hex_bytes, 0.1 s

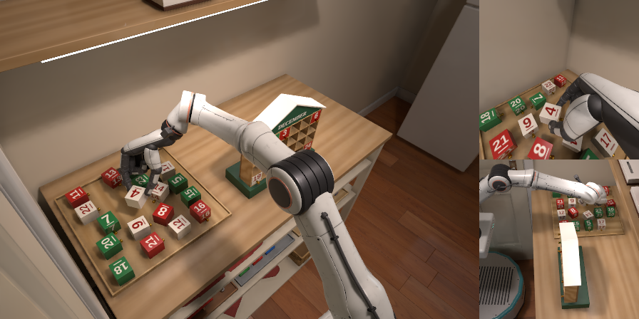R -258 751 618, -9 87 -49, -96 6 29, 21, tips 21 36 176, 22 95 178, 9 62 94, -14 57 84, -30 57 76. Base. Camera 852, 4 71 71, 100 -6 0

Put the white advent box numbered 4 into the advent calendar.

80A6F477C7F57EB91AF3F8008008008008008008008077EE8008008007FC8067F3800800800
